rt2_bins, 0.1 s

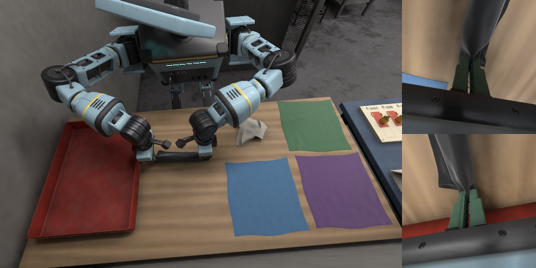R 539 -166 898, 0 0 -100, 100 -1 0, 5. L 542 43 899, 1 0 -100, -100 0 -1, 5. Base. Camera 862 28 1597, -51 1 -86, 8 100 -4

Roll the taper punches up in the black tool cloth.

0 132 128 125 128 128 128 255 132 128 124 128 128 128 255 128 128 128
